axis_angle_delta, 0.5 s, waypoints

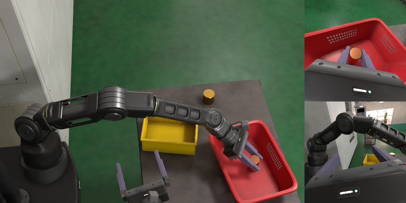R 397 -15 269, -16 98 -7, 97 17 15, 110. L 818 61 51, 65 -33 -69, -46 -89 0, 36. Camera 411 -655 1356, 4 62 -78, 99 -10 -3

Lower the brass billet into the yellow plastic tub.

right position: 0.0 0.0 0.0
left position: -0.1 0.0 -0.4; rotation: 0.47 0.72 -0.51 0.2; gripper: 5.2
